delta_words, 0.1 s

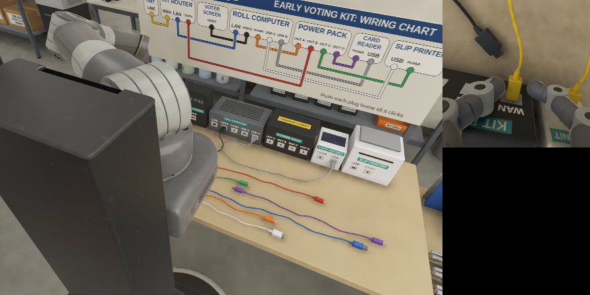R -277 713 1079, 4 100 9, -97 2 22, 24, tips 0 -25 176, 30 125 157, 0 23 178, -30 122 160. Base. Camera 775, 4 66 75, 100 -6 0

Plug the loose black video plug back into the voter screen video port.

R left 3 up 16 near 14 tipaway 2 close 8t500505500i500500500m500496500r500504496 B500500500
